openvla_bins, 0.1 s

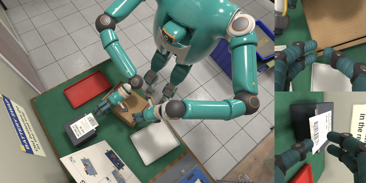R -183 110 828, -75 65 12, -29 -16 -94, 20, tips 0 -19 146, 12 18 147, -12 18 147. L 5 114 816, -56 21 80, 76 -24 60, 9, tips 0 13 146, 12 -13 147, -12 -13 147. Base. Camera 911, 6 -43 -90

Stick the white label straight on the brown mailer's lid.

128 128 128 128 127 129 39 128 128 128 128 128 128 128 128 128 128 128 128 128 128 128 18 128 128 128 128 128 128 128 128 128 128 128 128
